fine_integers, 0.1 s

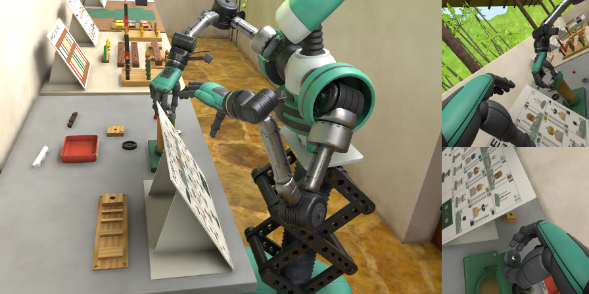R 472 -54 1013, -1 0 -100, 65 76 0, 36, tips 15 21 124, 24 72 125, 6 72 125, -10 40 61, -21 39 56. L 410 206 1118, 31 -52 -80, -41 69 -60, 96, tips 15 12 123, 21 -106 124, 4 -106 125, -13 -107 122, -28 -104 102. Base. Camera 578 1174 1536, -20 -86 -46, -98 19 7
47151,-5366,101261,-10804,-29428,-37,3614,1459,2056,12438,2385,7154,12502,613,7186,12495,-984,3992,6145,-2135,3932,5583,40959,20631,111819,-7525,27265,-9132,9600,1508,1201,12308,2107,-10567,12423,398,-10621,12530,-1253,-10690,12154,-2813,-10438,10221,0,0,0

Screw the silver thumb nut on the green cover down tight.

47182,-5584,101126,-4843,-30897,-98,3536,1461,2160,12438,2382,7114,12503,620,7141,12492,-1039,4058,6384,-2135,3932,5783,40990,20587,111778,-7530,27275,-9126,9600,1507,1198,12309,2112,-10566,12424,398,-10619,12530,-1256,-10691,12154,-2815,-10437,10222,-3,-15,-3
